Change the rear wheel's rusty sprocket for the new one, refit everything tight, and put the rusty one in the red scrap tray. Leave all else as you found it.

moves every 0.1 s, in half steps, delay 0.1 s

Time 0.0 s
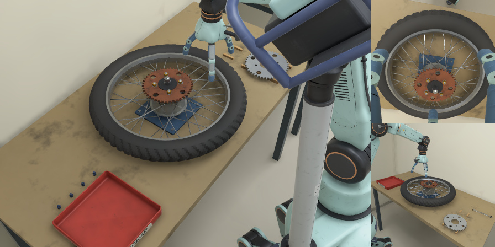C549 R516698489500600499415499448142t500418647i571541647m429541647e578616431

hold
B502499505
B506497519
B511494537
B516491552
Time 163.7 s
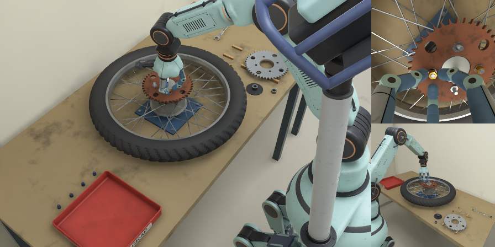C549 R484732493499600510550492586019t500482647i515508647m485509647e552628450

R500500500498614512500
R500502500499606510500
R500508500501564506500
R500516500500522502500
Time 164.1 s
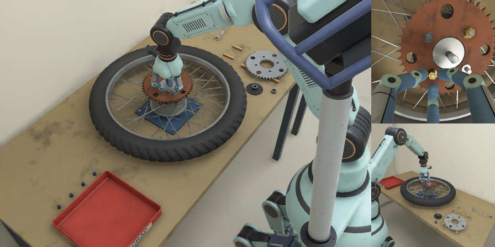C549 R484732493499600510597499524019t500482647i515508647m485509647e552629450

R500514500
R500510500
hold
hold
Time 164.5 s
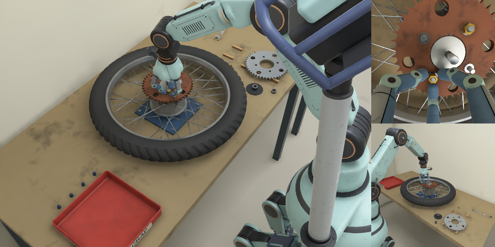C549 R484735493499600510598499520019t500482647i515508647m485509647e551629451

hold
Rt500506500i495497500m504498500
hold
Rt500506500i495497500m504498500
Rt500501500i499500500m505497500
Rt500500499i499500499
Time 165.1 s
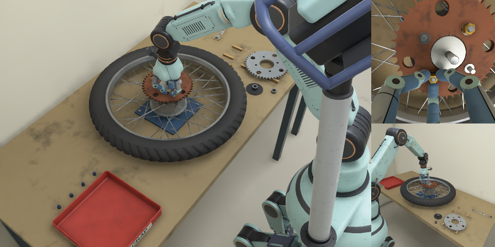C549 R484735493499600510598499520011t500487647i512507648m488507647e551629451

Rt500503498i496498498m501499499
Rt500507497i492495496m504497497
Rt500511496i488493494m508495495
R500500500500474498500m509495495
R500500500501428494500i489493494
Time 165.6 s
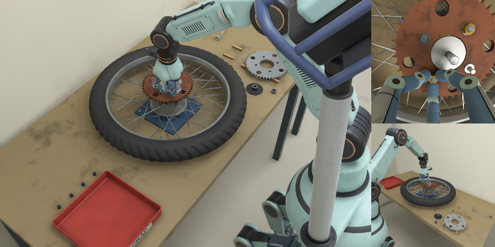C549 R484735493499600510598499520009t500488647i511506647m490506647e551629451

R502500500501398490500m510495495
R502500500502388488500
R500500500502386488500
R500500500500384488500
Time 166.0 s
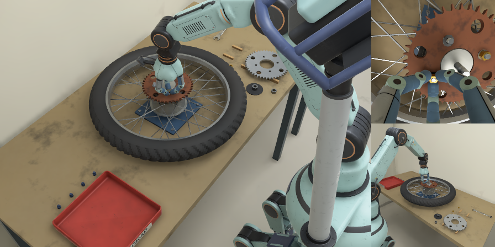C549 R484735493498600510564493577008t500488647i511507647m490506647e551629451

R500500500500386488500
R500500500502386488500
R500500500502384488500
R500500500500386488500
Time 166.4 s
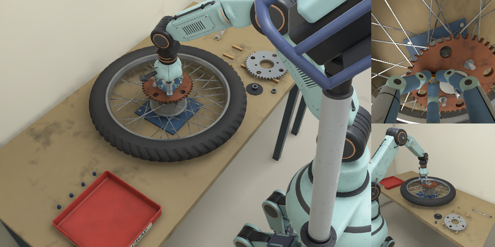C549 R484735493499600510481490598008t500489647i510507647m489506647e551629451

R500500500500386488500t500508496i490491494m511494493
R500500500502384488500
R500500500502386488500
R500500500500388488500
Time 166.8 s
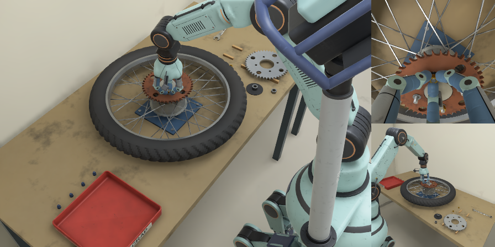C549 R484735493499600510412494548008t500489647i510507647m489506647e551629451

R500500500500386488500
R500500500502386488500
R500500500502384488500
R500500500500384488500i492491495m511495494
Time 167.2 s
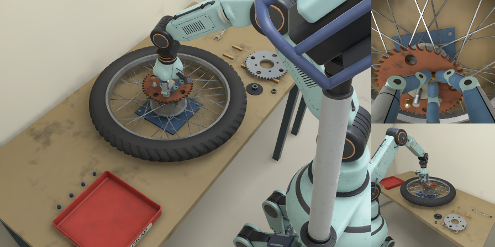C549 R484735493499600510406502465008t500488647i510507647m489506647e551630451

R500500500501386490500
R500500500503386490500
R500500500502386488500
R500500500502384488500
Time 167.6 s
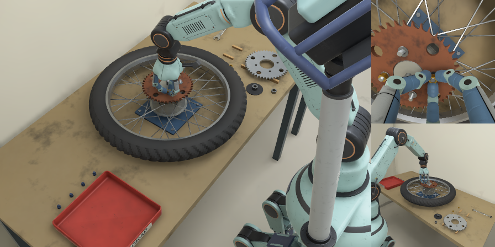C549 R484735493498600509467508406008t500488647i510506647m489506647e551629451

R500500500502384488500
R502500500502386488500
R500500500501412492500
R500500500499458496500
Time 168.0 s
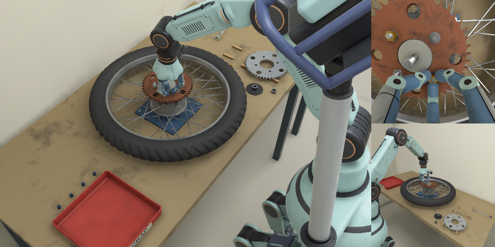C549 R484735493499600510552509415008t500488647i510506647m490506646e551629451

hold
hold
R502498500t500507497i493494496m508497496
R502496500t500502499i498498499m503499499
R500488500t500499500i501501500m499501500
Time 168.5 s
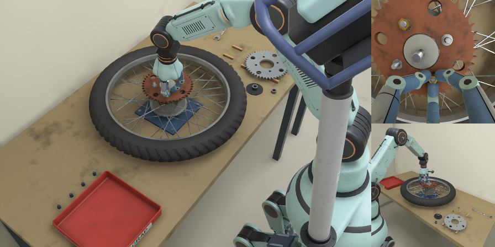C549 R484735493499600509567508426008t500487647i511506647m490506646e551629451

R500480500500508502500t500497500i503502500m497502500
R500484500501548506500t500495500i504502500m496502500
R500494500499592508500t500495500i504503500
R500500500497610510500t500498499
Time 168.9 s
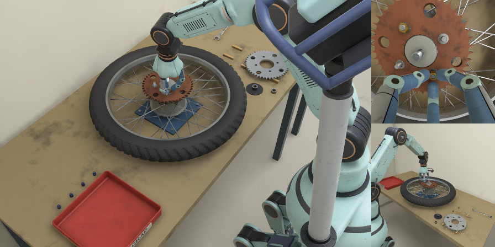C549 R484732493498599510554509416014t500484648i513507647m487507646e552628450

R500500500498614512500i501501499
R500500500500614512500
R500500500500614512500
R500500500498616512500
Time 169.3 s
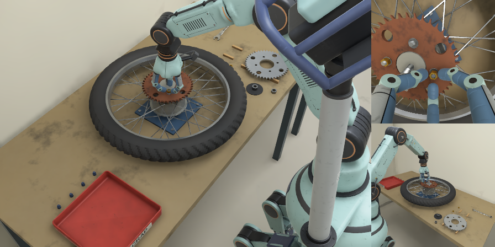C549 R484732493499600510472509404019t500482647i515509646m485508647e552628450

R500500500498614512500
R500500500497614510500
R500500500497614510500
R500500500500614512500
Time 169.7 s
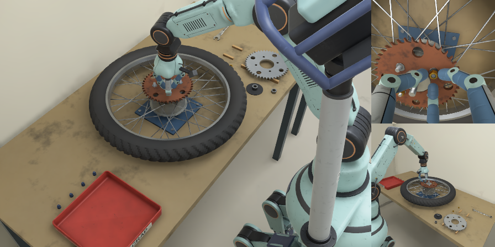C549 R484732493499600509408503460019t500482647i515509646m485508647e552628450

R500500500500614512500
R500500500500614512500
R500500500498616512500
R500500500498616512500
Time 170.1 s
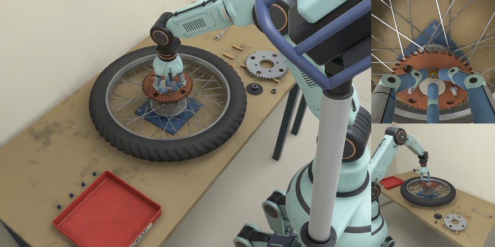C549 R484732493499599510410495544019t500482647i515509646m485508647e552628450

R500498502500614512500
R500500500500614512500
R500500500498614512500
R500500500498616512500
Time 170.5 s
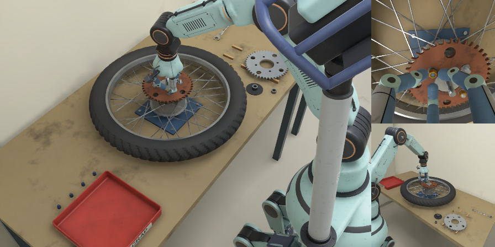C549 R484732493499600510476490597019t500482647i515509646m485508647e552628450

R500500500500614512500
R500500500500614512500
R500500500500614512500
R500500500498614512500
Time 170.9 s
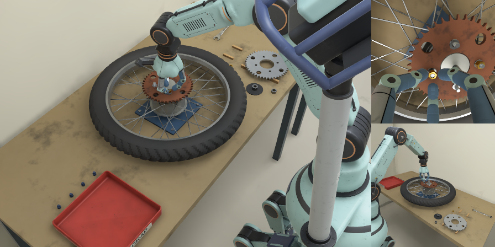C549 R484732493499600510559493580019t500482647i515509646m485508647e552628450

R500500500498608512500
R500508500499566506500
R500516500
R500514500
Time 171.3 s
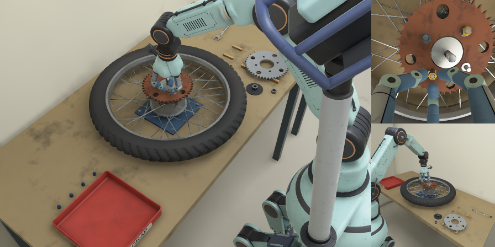C549 R484732493499600509598499521019t500482647i515509646m485508647e552629450

R500508500500500500500
R500504500
hold
hold
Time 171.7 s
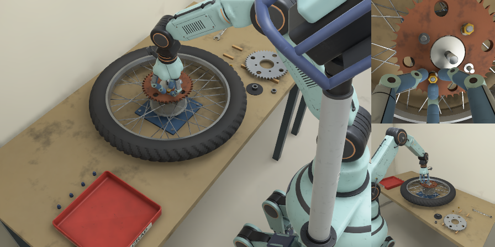C549 R484735493499600509598499520019t500482647i515509646m485508647e551629451

Rt500505500i496498500m505497500
hold
Rt500505500m505497500
Rt500503500i496498500m505497500
Rt500500499i496498500m501500499
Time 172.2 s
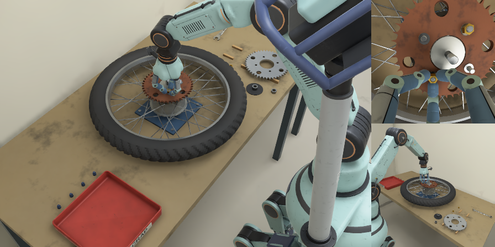C549 R484735493499600509598499520011t500486647i512507647m489506647e551629451

Rt500503499i498499499m504498498
Rt500506497i495497496m508496495
Rt500507497i494496496m509495495
R500500500502492500500
R500500500501452496500
R500498500501410490500
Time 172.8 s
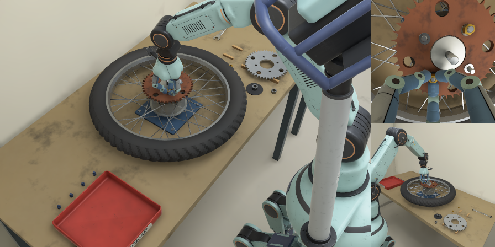C549 R484735493499600510597499522009t500487647i511507646m490506647e551629451

R500498500500390488500m508495496
R500500500500386488500t500507497i493495496m509495495
R500500500503388490500i492495495m510494494
R500500500503386490500t500508497i491494495
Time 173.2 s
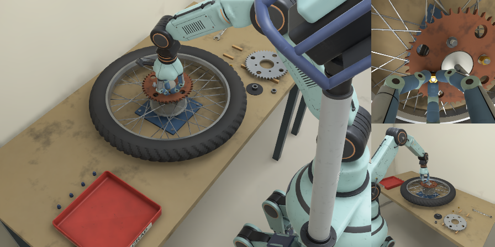C549 R484735493499600509555493583009t500488646i511507646m490506647e551629451

R500498500500386488500m511494494
R500498500500388488500
R500500500502388488500
R500500500502386488500
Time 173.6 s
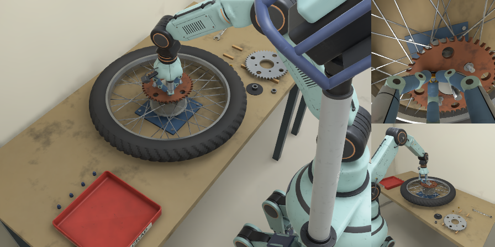C549 R484735493498600509471491595008t500488647i511507646m490506647e551629451

R500500500500386488500
R500500500500386488500
R500500500502386488500
R500498498502386488500
